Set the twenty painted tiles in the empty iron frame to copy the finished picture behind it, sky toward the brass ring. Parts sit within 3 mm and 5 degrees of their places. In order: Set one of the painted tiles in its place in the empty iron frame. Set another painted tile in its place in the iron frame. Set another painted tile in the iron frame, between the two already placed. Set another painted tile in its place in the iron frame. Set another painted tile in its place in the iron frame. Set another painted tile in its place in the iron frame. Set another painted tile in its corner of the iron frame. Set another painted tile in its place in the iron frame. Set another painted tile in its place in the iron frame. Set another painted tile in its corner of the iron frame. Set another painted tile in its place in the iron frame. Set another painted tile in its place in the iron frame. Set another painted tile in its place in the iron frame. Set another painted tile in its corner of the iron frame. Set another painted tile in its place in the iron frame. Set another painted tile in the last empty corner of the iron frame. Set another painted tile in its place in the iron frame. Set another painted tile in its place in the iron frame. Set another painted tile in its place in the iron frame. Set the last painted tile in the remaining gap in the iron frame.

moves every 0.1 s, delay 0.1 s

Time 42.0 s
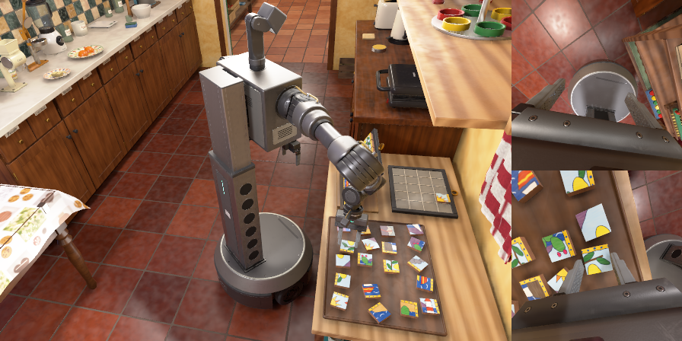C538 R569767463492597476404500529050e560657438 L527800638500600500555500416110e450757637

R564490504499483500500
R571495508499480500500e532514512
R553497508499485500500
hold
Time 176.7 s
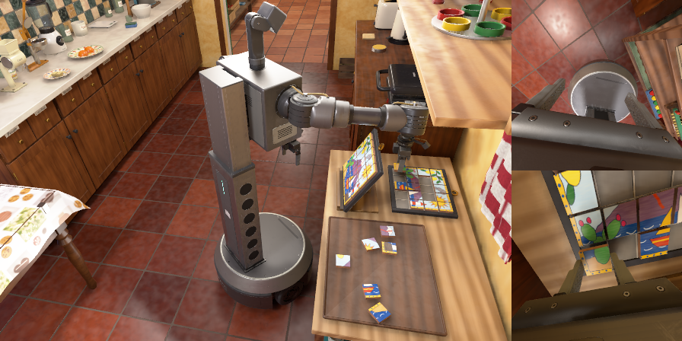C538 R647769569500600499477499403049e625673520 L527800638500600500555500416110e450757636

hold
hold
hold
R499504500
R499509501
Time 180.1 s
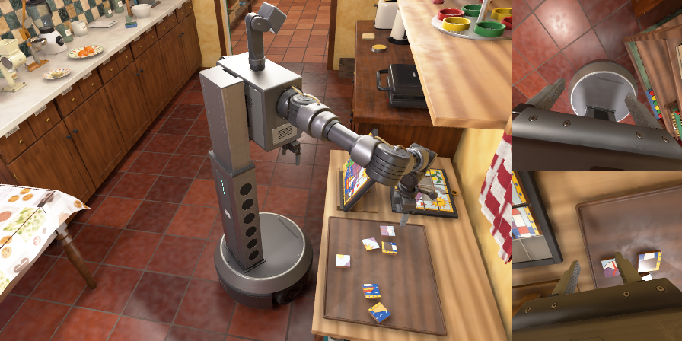C538 R617764483500600500487500401063e579665446 L527800638500600500555500416110e450757636

R471509487500498500500
R482511493
R493510497
R497507500
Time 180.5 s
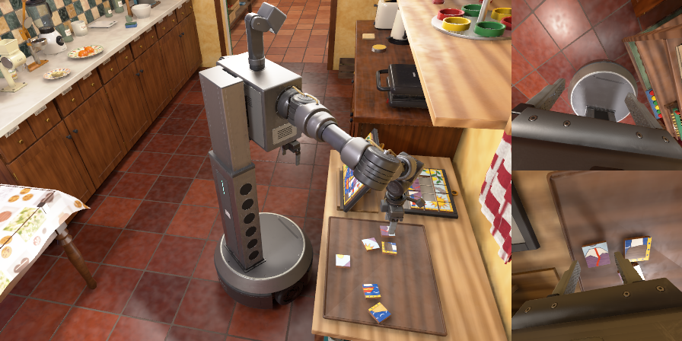C538 R609767480500600500489500401063e573664443 L527800638500600500555500416110e450757636

R500503501
hold
R500500500
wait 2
R500507501
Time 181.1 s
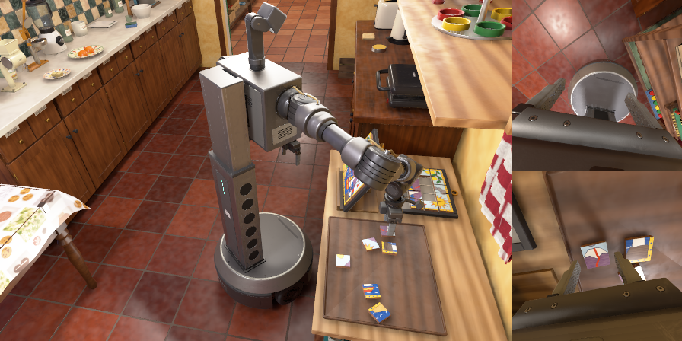C538 R609768480500600500489500401063e574664444 L527800638500600500555500416110e450757636

R501513501
R501516501
R501513500500500500481
R500508500
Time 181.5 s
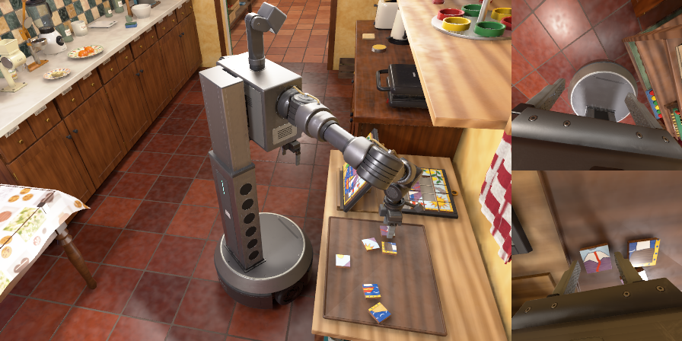C538 R609773480500600500489500401063e577665445 L527800638500600500555500416110e450757636

R500504500
R500501500
hold
hold
R500492500
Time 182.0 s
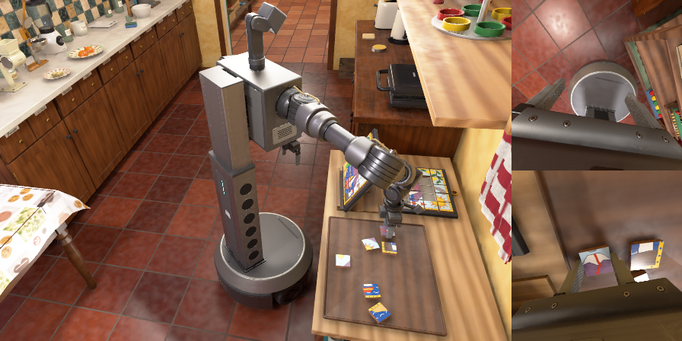C538 R609774480500600500489500401050e577665446 L527800638500600500555500416110e450757636

R502483501500500500490
R513476506
R527476513500501500500
R542481523
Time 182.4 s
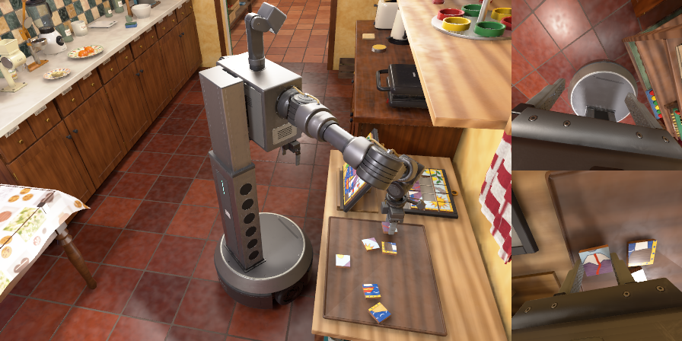C538 R615766483500600500488500401049e577664445 L527800638500600500555500416110e450757636

R550488531500502501500
R551494539500502501500
R549497544499503500500e549504541
R545498548e547500545
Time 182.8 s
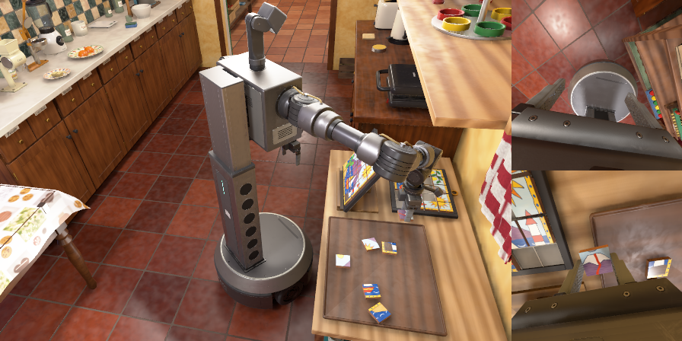C538 R632764495499600500486500401049e594667457 L527800638500600500555500416110e450757636

R543498550499502499500
R540499552500502499500
R538500553500502500500
R538501554500502500500
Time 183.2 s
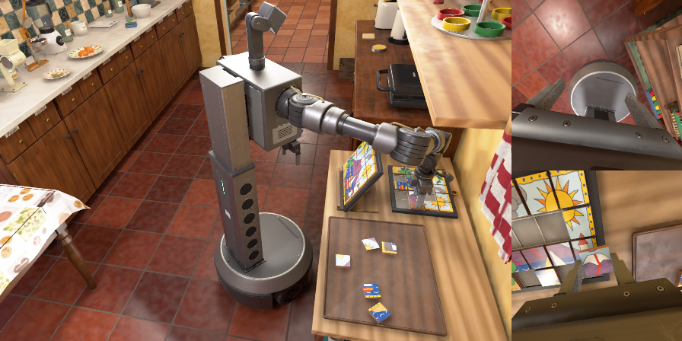C538 R650763516499600499483499401049e610667476 L527800638500600500555500416110e450757636

R537502552500502499500
R535503548500502499500
R532504541500502499500
R526506531500502500500
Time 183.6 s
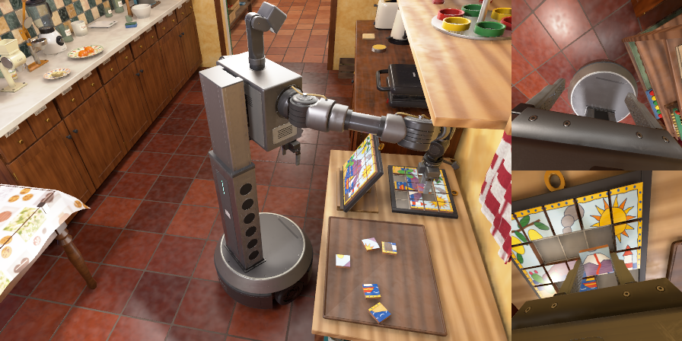C538 R662765532500600500481499402049e620670497 L527800638500600500555500416110e450757636

R517508520500502500500
R509509510
R503508503500501499500
R501506500
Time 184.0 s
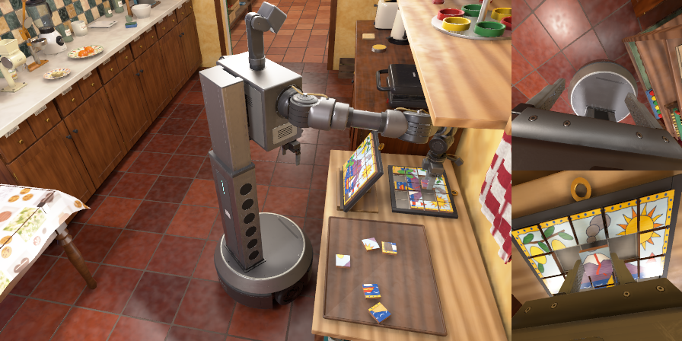C538 R667768537499600499479499402049e623672506 L527800638500600500555500416110e450757636

R500504499
hold
hold
hold
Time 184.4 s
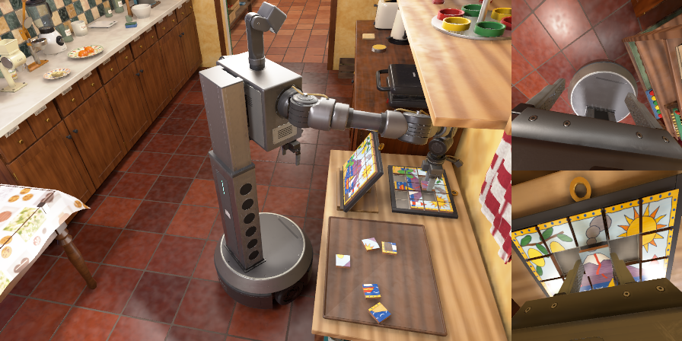C538 R667769537500600499479499402049e623673506 L527800638500600500555500416110e450757636

R499504500
R500509500500501500500
R500511500
R501509500
R500505500
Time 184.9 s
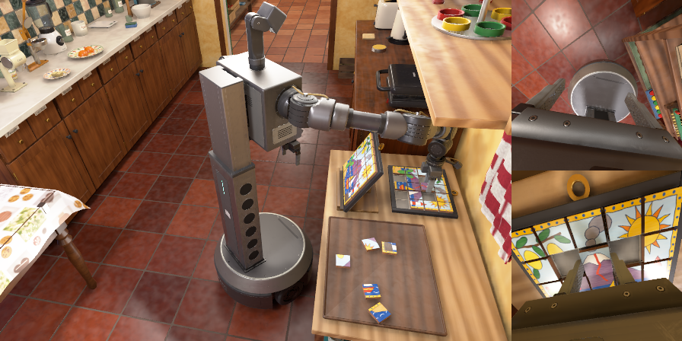C538 R667772537500600499478499403049e623675507 L527800638500600500555500416110e450757636

R499503500500500500511
hold
hold
hold
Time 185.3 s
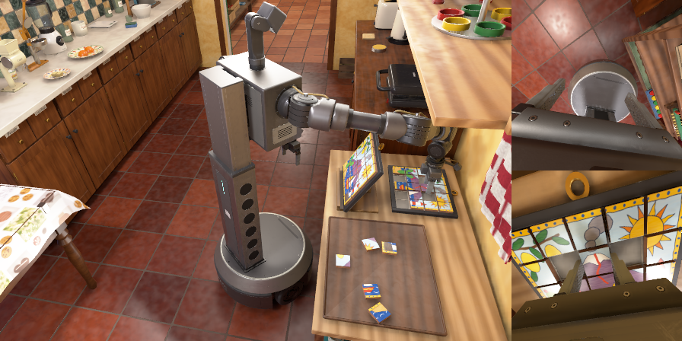C538 R667773537500600500478500403059e623675507 L527800638500600500555500416110e450757636

hold
hold
R500491500
R498482498e500487492
R491476488e496481477
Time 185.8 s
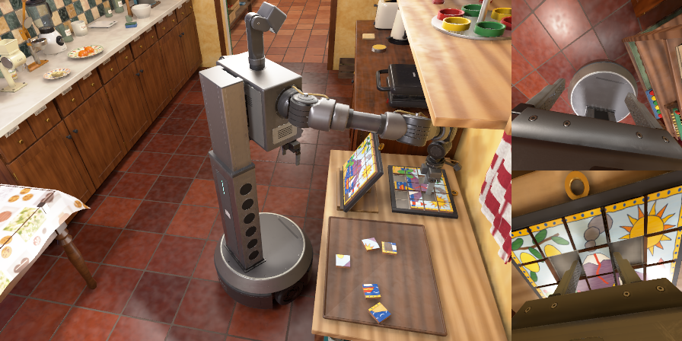C538 R667772537500600499478499403060e623674506 L527800638500600500555500416110e450757636

R480476474500500500503
R469481459
R461487449501499500500
R457494444
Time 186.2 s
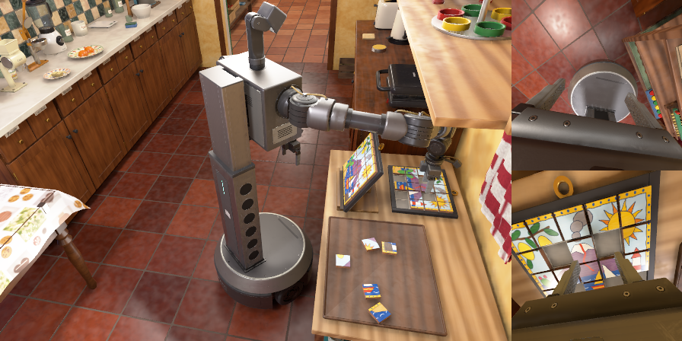C538 R657763524501600500478500402063e616668487 L527800638500600500555500416110e450757636

R456497443
R456499444
R456499444
R456500444
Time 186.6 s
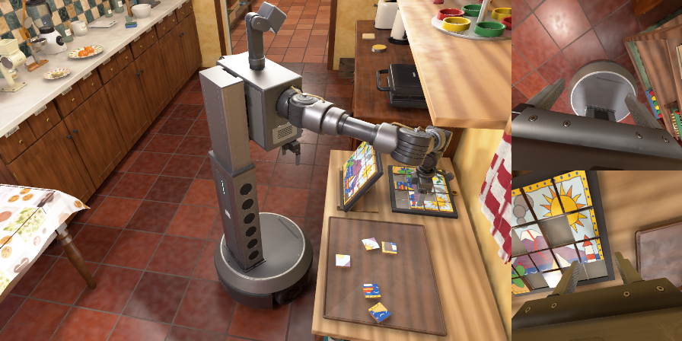C538 R642762505501600500478500402063e601667464 L527800638500600500555500416110e450757636

R456500444
R456501443
R456500443500499500500e445495461
R456502443e444497466
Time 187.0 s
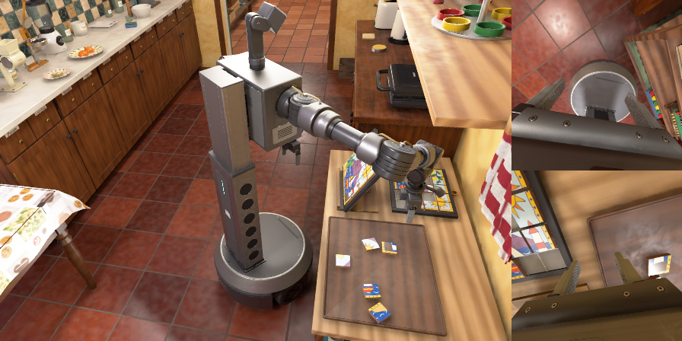C538 R625762484501600500479500402063e581664447 L527800638500600500555500416110e450757636

R458503446e444497470
R463506453e453497478
R471507462e464497485
R480509475
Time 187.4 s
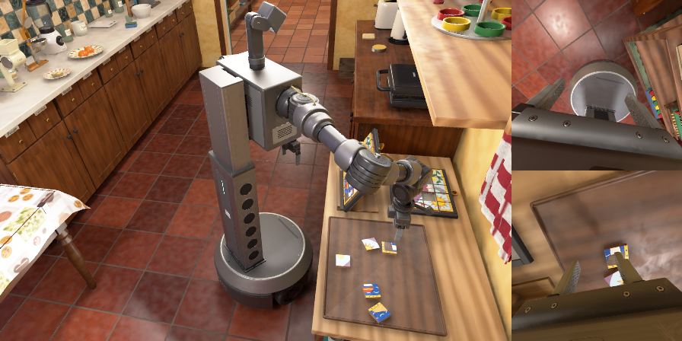C538 R609764465501600500479501402063e562663439 L527800638500600500555500416110e450757636

R489510486
R495510493
R499507497
R500503500500499500500
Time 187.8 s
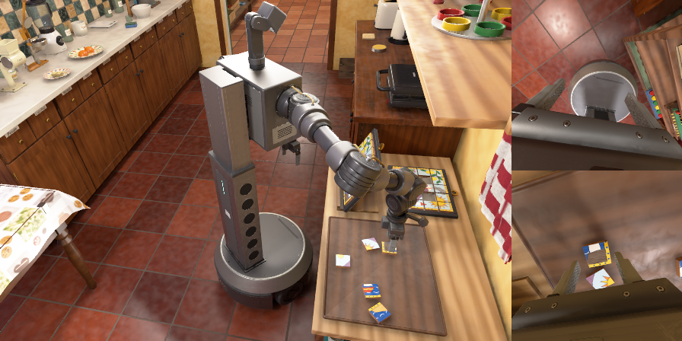C538 R605768459501600500479500402063e559663438 L527800638500600500555500416110e450757636

hold
hold
R500500500
hold
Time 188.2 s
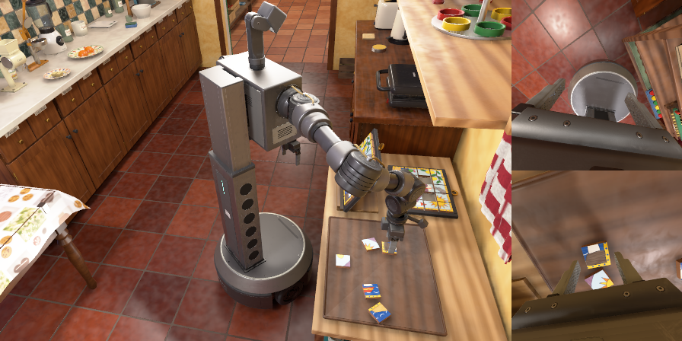C538 R605768460501600500480500402063e559663438 L527800638500600500555500416110e450757636

R500504500
R500510501500500501500
R500514501
R500514501
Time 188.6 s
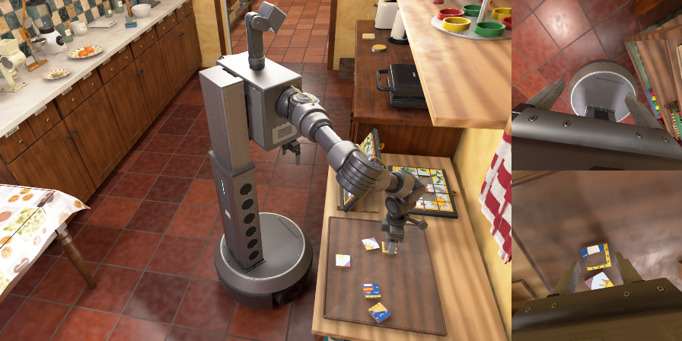C538 R605771460500600500480500402063e562664439 L527800638500600500555500416110e450757636

R499510500499501500481
R499506500
hold
R500501500
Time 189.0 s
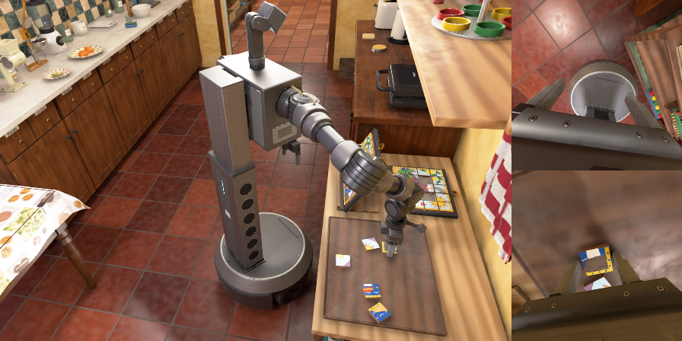C538 R604774460500600500479499402050e564664439 L527800638500600500555500416110e450757636

hold
hold
R500491500
R501483502500500500490
R507476513e498500499
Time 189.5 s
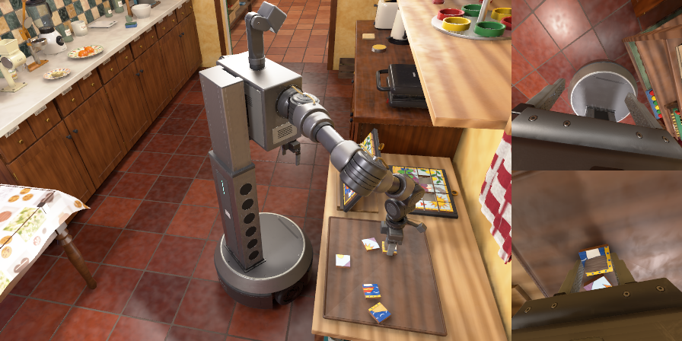C538 R605771460500600500479500402049e562663439 L527800638500600500555500416110e450757636

R514476527
R523481540
R527488546
R530495548
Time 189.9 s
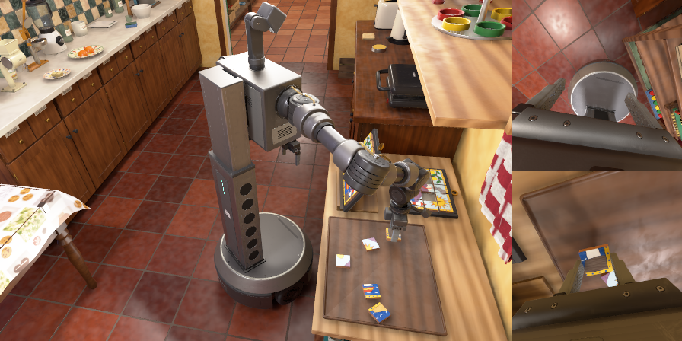C538 R612764472500600499479499402049e570664442 L527800638500600500555500416110e450757636

R530497549
R529498549
R528499550
R527501551501501500500
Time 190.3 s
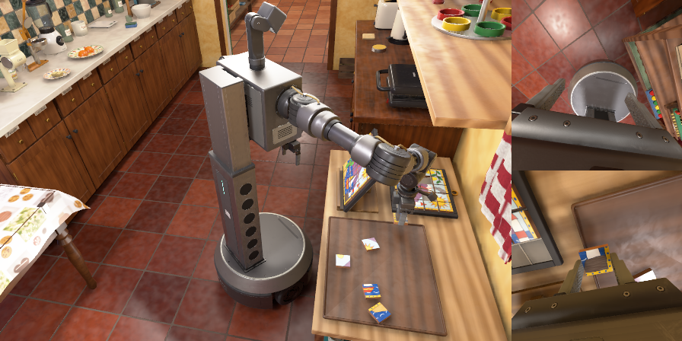C538 R624763490500600499479499402049e587666452 L527800638500600500555500416110e450757636

R525502552
R521503551e539501538
R517503547e534502538
R512505538e526501531
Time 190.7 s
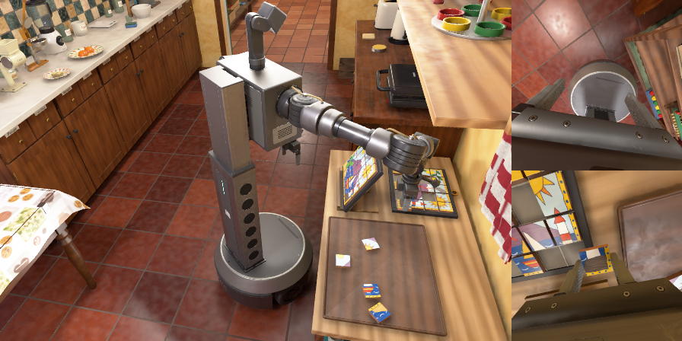C538 R633765510499600500479500402049e603666466 L527800638500600500555500416110e450757636

R505508526
R502509513
R501509504
R500507500
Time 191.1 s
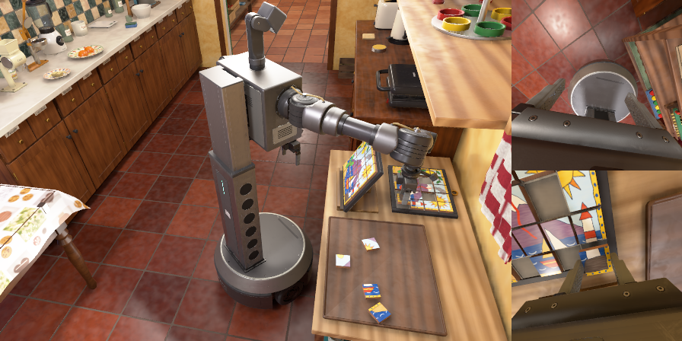C538 R635768516499600500479500402049e607668472 L527800638500600500555500416110e450757636

R500504500
hold
hold
hold
R499505500499501501500
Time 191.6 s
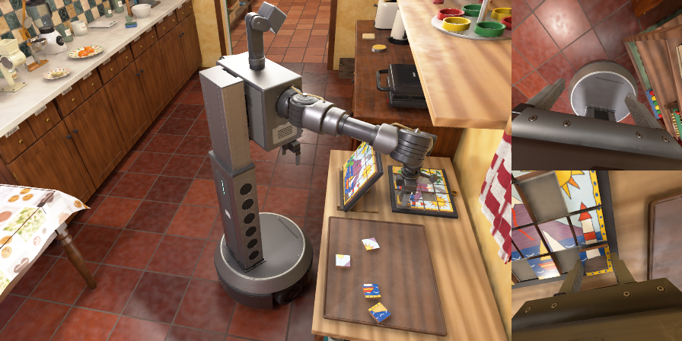C538 R635769516500600500479500402049e607668472 L527800638500600500555500416110e450757636

R499509500
R500511501
R501509500
R500506500
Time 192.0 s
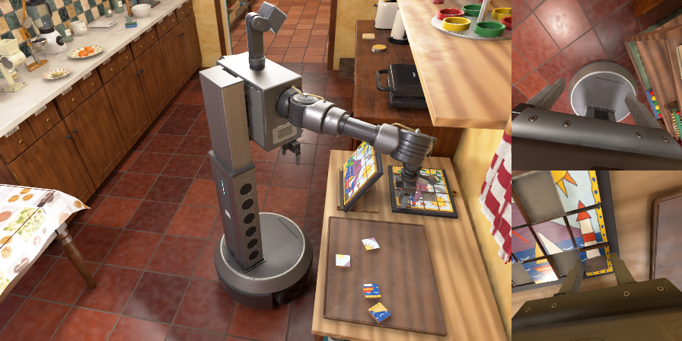C538 R635773517498600499478499403049e609670474 L527800638500600500555500416110e450757636

R499503500500500500511
hold
R500501500
hold
